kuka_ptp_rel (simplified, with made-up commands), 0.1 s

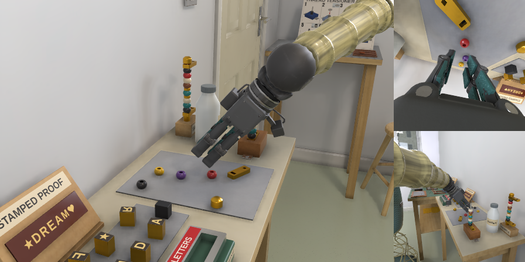R joints 129 57 58 137 -114 -62 76, 645 -178 62, 62 12 -78, -18 98 1, 30. Torso joints 460. Camera 327 518 399, 41 -83 -36, -89 -45 2

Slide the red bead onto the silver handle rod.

PTP_REL {A1 -0.44, A2 0.06, A3 -0.32, A4 0.08, A5 -0.78, A6 0.22, A7 0.31}
